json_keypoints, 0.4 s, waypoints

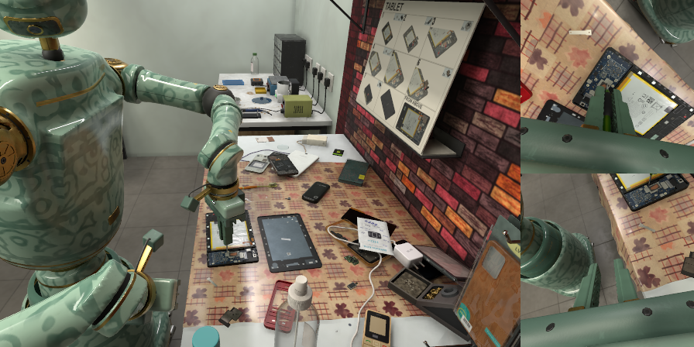R 358 -242 62, -1 68 -73, 100 1 -1, 20. L 461 -79 62, 1 1 -100, -56 83 0, 10. Base. Camera 561 -659 553, -3 87 -48, 100 5 1
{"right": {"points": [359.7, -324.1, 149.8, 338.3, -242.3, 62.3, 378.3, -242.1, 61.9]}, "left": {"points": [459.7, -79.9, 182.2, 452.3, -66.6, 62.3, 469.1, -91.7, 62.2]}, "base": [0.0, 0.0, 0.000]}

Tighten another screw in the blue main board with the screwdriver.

{"right": {"points": [359.6, -324.1, 149.7, 338.1, -242.3, 62.2, 378.2, -242.1, 61.7]}, "left": {"points": [464.6, -85.3, 183.0, 455.7, -83.6, 62.9, 475.8, -85.3, 63.1]}, "base": [-0.1, -0.1, 0.000]}
